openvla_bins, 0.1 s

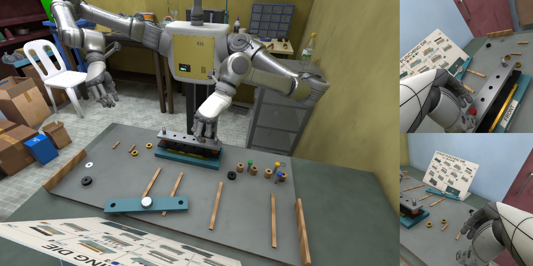R -334 -124 727, 31 79 52, -11 57 -81, 31, tips 15 27 134, 26 75 135, 7 74 136, -11 43 71. L 16 6 630, -5 79 62, 64 -45 62, 23, tips 15 -31 134, 26 -70 135, 7 -70 135, -11 -44 71. Base. Camera 517, 2 -78 -63

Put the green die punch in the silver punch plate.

128 128 128 128 128 128 76 128 128 128 128 128 128 128 128 128 128 128 128 133 125 122 128 125 126 54 128 131 128 128 126 128 128 126 128 128 128 129 128 128 128
